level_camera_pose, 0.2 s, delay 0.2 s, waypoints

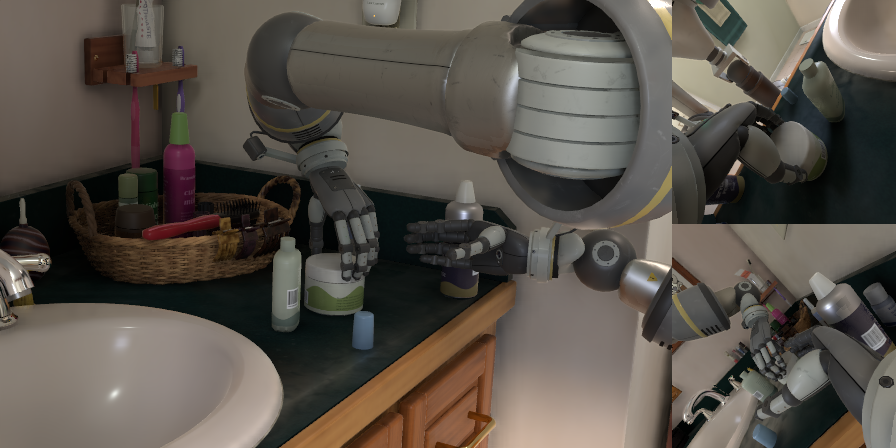R 130 362 1277, -91 2 -40, -40 -1 91, 81, tips 13 -10 103, 18 89 104, 3 90 105, -11 90 102, -24 88 86. L 11 402 1311, 0 100 0, -52 0 85, 65, tips 13 -3 104, 18 -79 105, 4 -80 105, -10 -76 103, -23 -75 91. Camera 1318, 1 26 97, 100 -4 0
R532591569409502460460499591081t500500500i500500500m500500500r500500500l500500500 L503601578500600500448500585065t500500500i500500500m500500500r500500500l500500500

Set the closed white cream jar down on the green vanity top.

R533590569408502460460499592081t500499500 L503600578500600500448500585066t502500500i500499500m500499500r500499500l500499500
